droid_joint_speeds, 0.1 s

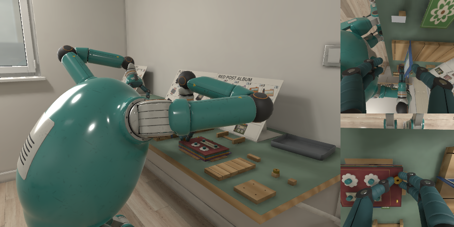R joints 115 51 -56 132 -78 101 -164, 341 -60 44, 0 1 -100, -3 100 1, 7, tips 0 -14 145, 12 10 146, -12 10 147. L joints 84 141 -49 130 -15 70 6, 306 269 148, -3 -64 -77, 100 -4 0, 62, tips 0 40 146, 12 -39 147, -12 -39 147. Torso joints 318. Base. Camera -255 -822 378, 55 80 -24, 83 -56 0

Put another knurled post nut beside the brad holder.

[0.04, 0.00, 0.04, -0.03, 0.06, 0.03, -0.01, 1.00, 0.000, 0.000, 0.000, 0.000, 0.000, 0.000, 0.000, 0.000, 0.000, 0.00, 0.01, 0.00, 0.00, 0.00, 0.00, 0.00, 0.51, 0.000, 0.000, 0.000, 0.000, 0.000, 0.000, 0.000, 0.000, 0.000, 0.000, 0.000, 0.000, 0.00]
